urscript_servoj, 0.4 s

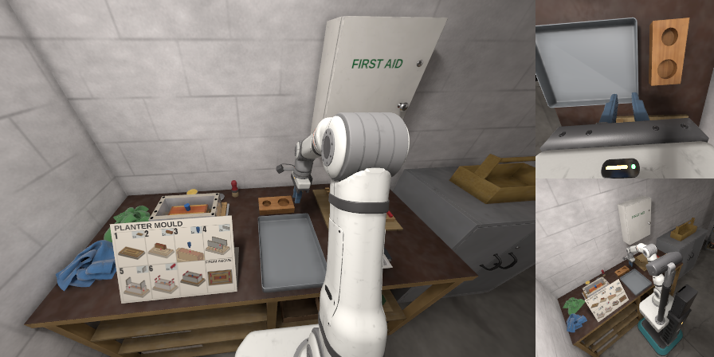R joints 5 22 102 4 56 -98, 570 -30 187, 0 6 -100, 100 2 0, 25. Torso joints 477. Base. Head -5 36. Camera 11 143 704, 81 -7 -59, -9 -100 0
servoj([0.0839, 0.3798, 1.7824, 0.0702, 0.9840, -1.7184])
rq_move(198)
set_torso([0.477])
set_base([0.000, 0.000, 0.0000])
set_head([-0.0861, 0.6272])

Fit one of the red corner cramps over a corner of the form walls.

servoj([0.2596, 0.3965, 1.8002, 0.2159, 0.9542, -1.6960])
